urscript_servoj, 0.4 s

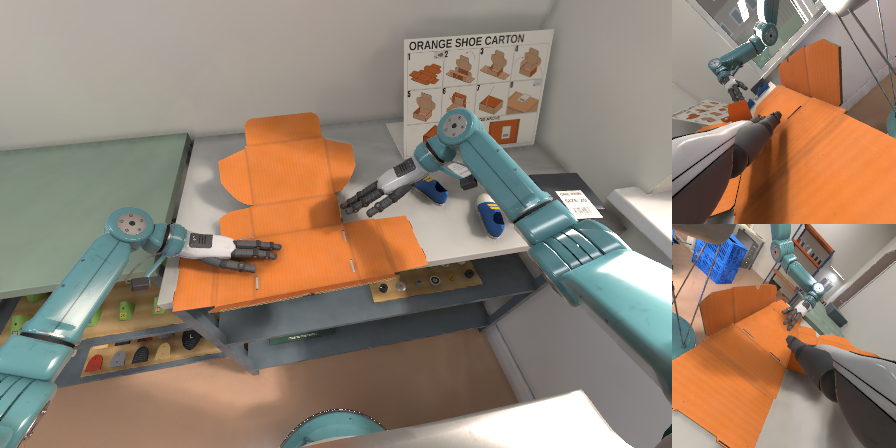R joints 53 28 -30 70 78 -87 -70, 543 -203 844, 1 5 -100, 4 100 5, 27, tips 55 104 74, 27 142 99, 4 149 107. L joints 39 27 -30 73 84 -75 -77, 495 157 767, 2 -20 -98, -4 98 -20, 30, tips 55 -104 74, 28 -144 94, 4 -155 100. Torso joints 282. Base. Head -10 52. Camera 150 -13 1330, 61 -11 -79, -17 -99 0
servoj([0.9207, 0.4905, -0.5299, 1.2139, 1.3687, -1.5235, -1.2209]) # right
rq_move(183) # right
set_thumb([0.055, 0.104, 0.074]) # right
set_index([0.027, 0.142, 0.099]) # right
set_middle([0.004, 0.149, 0.107]) # right
servoj([0.6782, 0.4763, -0.5290, 1.2793, 1.4581, -1.3147, -1.3430]) # left
rq_move(174) # left
set_thumb([0.055, -0.104, 0.074]) # left
set_index([0.028, -0.144, 0.094]) # left
set_middle([0.004, -0.155, 0.100]) # left
set_torso([0.282])
set_base([0.000, 0.000, 0.0000])
set_head([-0.1730, 0.9083])

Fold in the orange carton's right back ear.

servoj([0.9691, 0.3536, -0.5835, 1.0483, 1.3076, -1.4453, -1.2592]) # right
rq_move(184) # right
set_index([0.026, 0.141, 0.099]) # right
set_middle([0.005, 0.155, 0.099]) # right
servoj([0.6913, 0.4738, -0.5627, 1.2726, 1.4049, -1.3178, -1.3103]) # left
rq_move(213) # left
set_thumb([0.055, -0.104, 0.075]) # left
set_index([0.027, -0.143, 0.097]) # left
set_middle([0.005, -0.133, 0.119]) # left
set_base([0.000, 0.000, 0.0001])
set_head([-0.1706, 0.9079])
